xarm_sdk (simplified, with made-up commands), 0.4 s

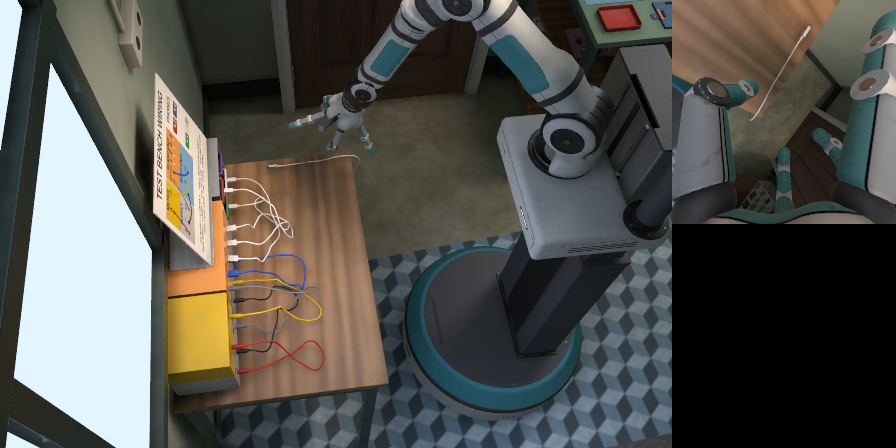R 523 -321 945, 31 -22 -93, -26 -96 14, 88, tips 0 -58 147, 113 -36 129, 28 39 147, -29 40 147, -113 -36 129. Base. Camera 626 781 2360, -5 -49 -87, -99 11 0
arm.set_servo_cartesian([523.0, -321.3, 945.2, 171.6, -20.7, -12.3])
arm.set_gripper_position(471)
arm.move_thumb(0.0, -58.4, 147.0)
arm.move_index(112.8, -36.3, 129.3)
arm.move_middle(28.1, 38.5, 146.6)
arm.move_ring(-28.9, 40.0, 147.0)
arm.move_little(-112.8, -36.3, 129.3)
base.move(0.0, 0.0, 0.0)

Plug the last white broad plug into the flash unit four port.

arm.set_servo_cartesian([511.2, -341.0, 893.1, 178.4, -1.1, 3.5])
arm.set_gripper_position(296)
arm.move_thumb(0.0, -42.3, 144.9)
arm.move_index(113.1, -36.3, 129.3)
arm.move_middle(17.3, 23.8, 132.2)
arm.move_ring(-18.1, 24.1, 132.4)
arm.move_little(-112.8, -36.3, 129.4)
base.move(0.1, 0.0, 0.0)
